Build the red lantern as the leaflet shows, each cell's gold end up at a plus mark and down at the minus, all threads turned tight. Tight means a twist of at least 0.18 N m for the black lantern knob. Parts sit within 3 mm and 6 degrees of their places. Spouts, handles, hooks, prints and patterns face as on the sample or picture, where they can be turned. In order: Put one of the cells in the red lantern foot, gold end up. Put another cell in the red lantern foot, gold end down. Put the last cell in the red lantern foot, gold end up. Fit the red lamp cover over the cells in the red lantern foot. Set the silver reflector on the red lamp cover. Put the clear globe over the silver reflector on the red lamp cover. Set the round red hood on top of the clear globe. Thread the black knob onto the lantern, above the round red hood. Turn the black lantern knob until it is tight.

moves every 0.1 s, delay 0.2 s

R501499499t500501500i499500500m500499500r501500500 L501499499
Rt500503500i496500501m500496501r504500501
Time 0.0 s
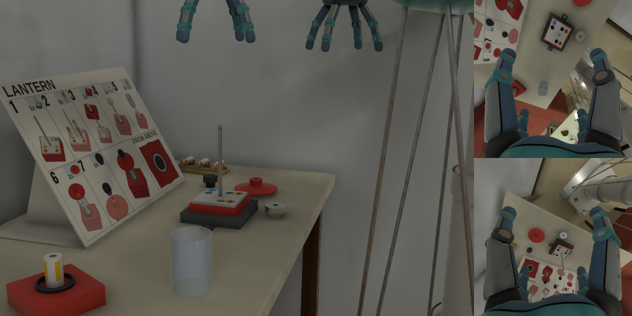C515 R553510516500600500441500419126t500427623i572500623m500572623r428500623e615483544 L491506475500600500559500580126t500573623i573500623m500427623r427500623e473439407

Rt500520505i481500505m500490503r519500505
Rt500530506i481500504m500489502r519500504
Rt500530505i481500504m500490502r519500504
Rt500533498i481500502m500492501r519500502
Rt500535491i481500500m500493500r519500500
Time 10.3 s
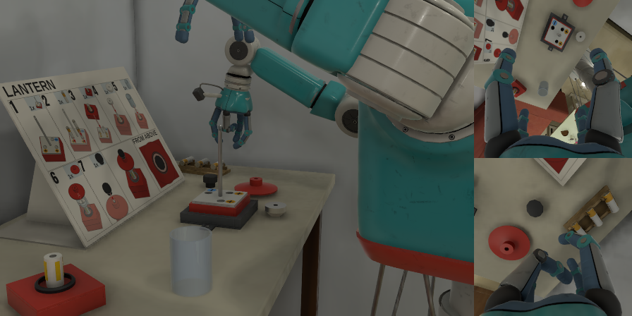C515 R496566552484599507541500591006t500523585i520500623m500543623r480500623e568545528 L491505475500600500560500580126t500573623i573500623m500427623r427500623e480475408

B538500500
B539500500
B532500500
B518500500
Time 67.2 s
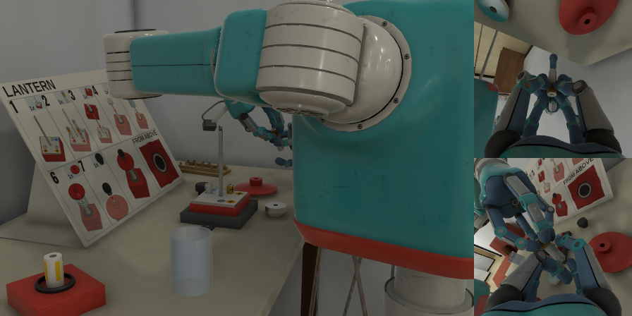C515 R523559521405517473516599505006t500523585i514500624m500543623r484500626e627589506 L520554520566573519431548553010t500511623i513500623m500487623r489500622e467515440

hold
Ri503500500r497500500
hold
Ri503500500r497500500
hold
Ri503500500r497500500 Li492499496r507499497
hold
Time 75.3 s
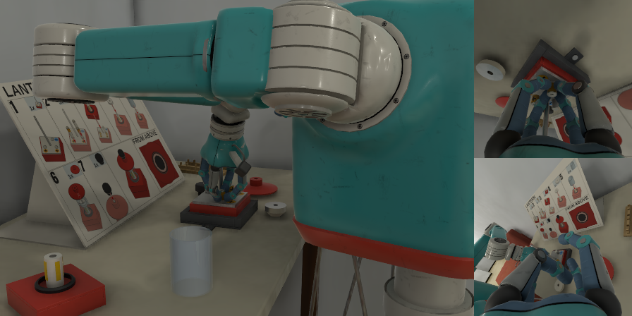C515 R523536537405517473516599505006t500523585i520500623m500543623r480500623e619580530 L494577486490595529458523412010t500511623i513500622m500487622r489500622e450514419

L501498500t500498499i497499499m499503499r503499499
L501496500t500501500i501500500m500499500r499500500
L501489497t500502500i502500500m500498500r498500500
L500481493t500503500i503500500m500497500r497500500
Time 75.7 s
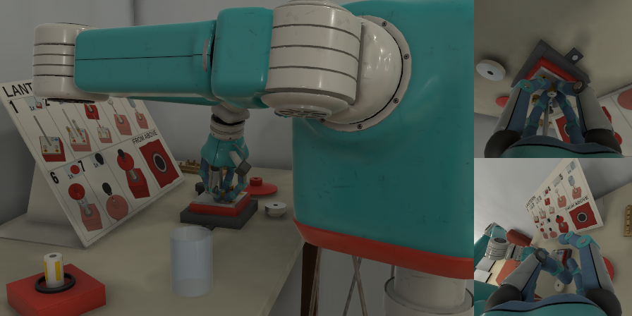C515 R523536537405517473516599505006t500523585i520500623m500543623r480500623e619580530 L494577486490595529458522412012t500512623i514500623m500486623r489500622e450514419

L500474483500499500500t500504500i504500500m500496500r496500500
L497472472499497499500t500513500i512500500m500488500r487500500
L486477462498492497500t500515500i514500500m500486500r484500500
L475485456497486496500t500513500r487500501
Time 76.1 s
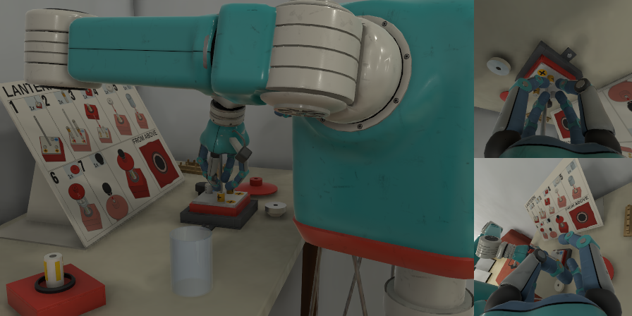C515 R523536537405517473516599505006t500523585i520500623m500543623r480500623e619580530 L493567479490595529459522411023t500517623i519500623m500481623r483500622e448508413

L469491454496483495500r492500501
L467493455496481494500
L466494455496480494500
L466495455496481494500
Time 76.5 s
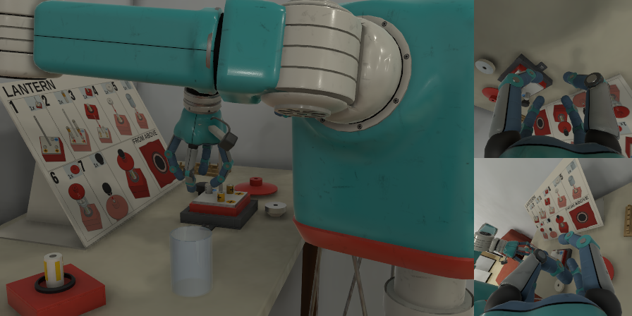C515 R523536537405517473516599505006t500523585i520500623m500543623r480500623e619580530 L481563460492597522483520404046t500530623i530500623m500470623r471500623e442504391

L466495456495481495500e504488444
L466495456495481496500
L466495456495481496500
L466495455495481496500
